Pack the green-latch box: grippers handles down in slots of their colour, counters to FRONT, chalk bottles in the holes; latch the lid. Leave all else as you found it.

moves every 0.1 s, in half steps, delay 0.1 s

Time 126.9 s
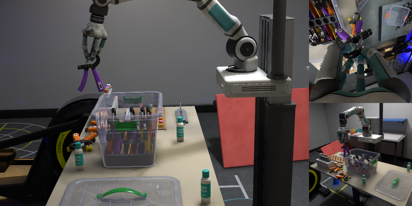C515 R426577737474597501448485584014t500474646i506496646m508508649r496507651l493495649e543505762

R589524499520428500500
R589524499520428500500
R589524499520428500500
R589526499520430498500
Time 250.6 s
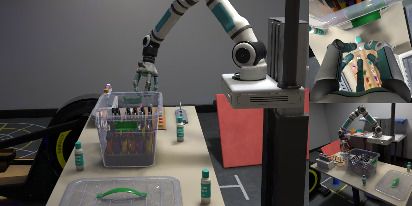C515 R477632784482590460470534589040t500472647i526491647m516522647r483522646l473491647e549508763

hold
hold
R502498498
hold
R499510490
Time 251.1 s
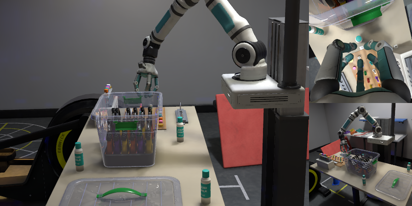C515 R477632784483590460470534589040t500472647i526491647m516522647r483522646l473491647e549508763

R497530475
R494548463502500502500
R492554463
R494552467
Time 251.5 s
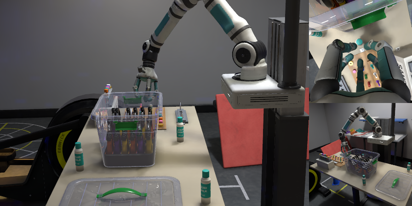C515 R476640779482590461470533590040t500472647i526491647m516522647r483522646l473491647e545511763

R495544475500500500500
R496538481
R495534487
R497524492
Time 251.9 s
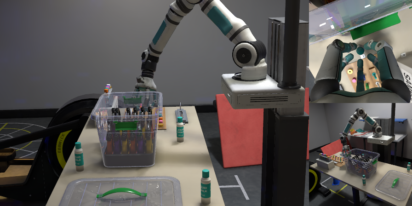C515 R474650774483590461470533590040t500472647i526491647m516522647r483522646l473491647e540515763

R500510496
hold
hold
hold
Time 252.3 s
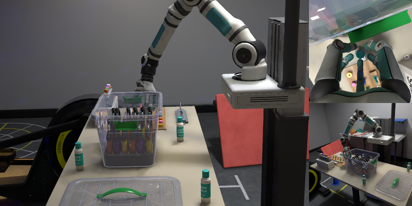C515 R474652773482590461470533590040t500472647i526491647m516522647r483522646l473491647e539516764

hold
hold
R502498498
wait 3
Rt500503500i496501500m498497500r502498500l504501500
Rt500505500i495502500m497496500r503497500l505502500
Rt500505500i495502500m497496500r503497500l505502500
Rt500505500i495502500m497496500r503496500l506502500
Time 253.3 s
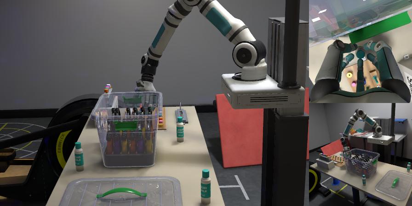C515 R474652773482590461470533590033t500476647i523493647m514520647r485521646l477493647e539516763

Rt500505500i495502500m497496500r503496500l506502500
Rt500505500i494502500m497496500r503496500l506502500
Rt500505500i494502500m497495500r503496500l506502500
Rt500503500i499500499m497495500r503496500l504501499
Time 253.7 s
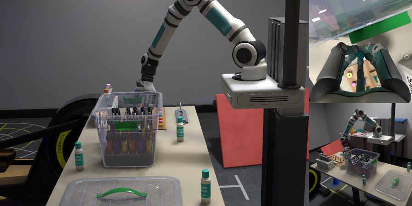C515 R474652773482590461470533590023t500481647i518495648m511516647r488517647l482495647e539516763

Rt500502499i495501498m498497499r502498499l504501498
Rt500506496i489503494m495493495r505493495l510503494
Rt500510494i483505491m491489491r508489492l515505491
Rt500511494i483506490m490487490r509487491l517505490
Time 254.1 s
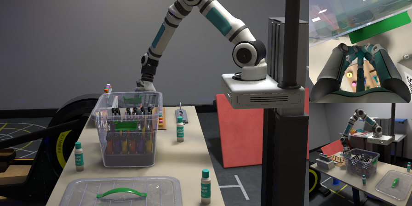C515 R474652773482590461470533590019t500483646i517495647m510514647r489515646l484495647e539516763

R502490502m491488491
R501476510i484505491
R502466516
R504462519r509488492
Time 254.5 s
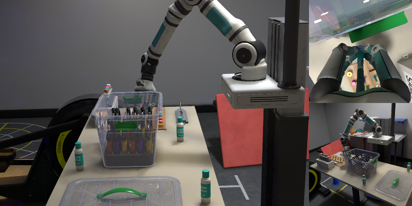C515 R474648775482590461470533590019t500483646i516495647m510514646r489515646l484495647e541514763

R502470516
R501484508
hold
hold
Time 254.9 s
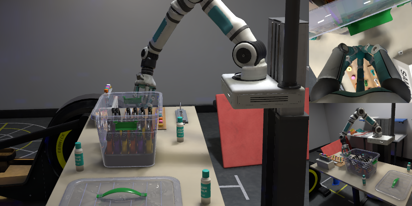C515 R474644777482590461470533590019t500483646i516495647m510514646r489515646l484495647e543513763

R503472504
R503442510500502500500
R499412512500504500500
R493398505500508498500
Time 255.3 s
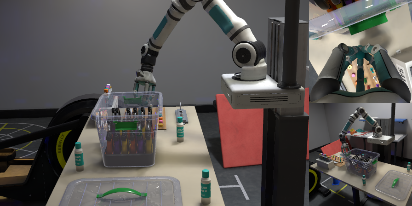C515 R474634779482590461472533590019t500483646i516495647m510514646r489515646l484495647e547508761

R490386497502510498500
R487380490502514498500
R484380486502518498500
R478382483502524498500
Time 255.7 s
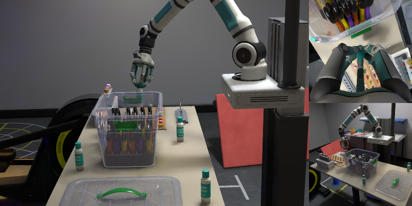C515 R471612778480591464480532593019t500483646i516495647m510514646r489515646l484495647e557500752

R463394471502538496500
R450408462504550497500i485503492l516506491
R439438454502562498500
R433466452502568502500
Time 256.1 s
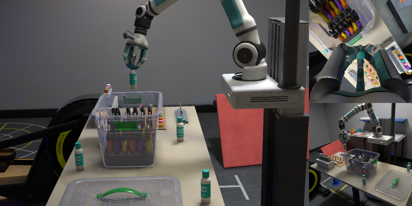C515 R460590770471593476516529594019t500483646i516495647m510514646r489515646l484495647e564495744

R433490452499568506500
R439500454497564508500
R452504464497552508500
R467502474497536508500
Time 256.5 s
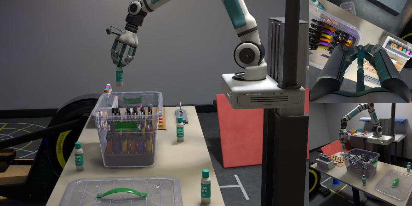C515 R447590761460591492554531578019t500483646i516495647m510514646r489515646l484495647e562495739

R485500488497520506500
hold
hold
hold
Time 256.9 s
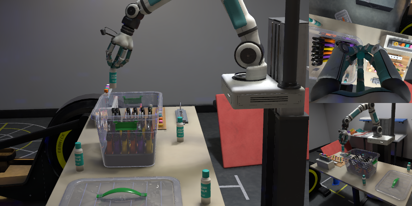C515 R444590760457590494560533573019t500483646i516495647m510514646r489515646l484495647e562495738

R502498500
B500503500
B500513500
B499528499
